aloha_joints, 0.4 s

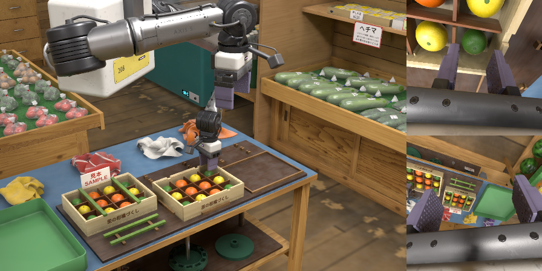R joints 117 51 -103 93 107 -97 42, 537 -313 608, 0 0 -100, 0 -100 0, 94. L joints 51 51 -117 119 33 -60 -29, 243 240 89, 0 0 -100, -86 50 0, 39. Torso joints 564. Base. Camera 901 -1306 1019, -36 82 -44, 92 40 0
[0.887, 0.891, -2.044, 2.071, 0.568, -1.042, -0.511, 0.41, 2.040, 0.884, -1.803, 1.627, 1.871, -1.689, 0.727, 1.00, 0.564, 0.000, 0.000, 0.000]

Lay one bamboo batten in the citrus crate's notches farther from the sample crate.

[0.872, 0.717, -2.007, 2.144, 0.577, -1.232, -0.360, 0.30, 2.040, 0.884, -1.803, 1.628, 1.871, -1.690, 0.727, 1.00, 0.564, 0.000, 0.000, 0.000]
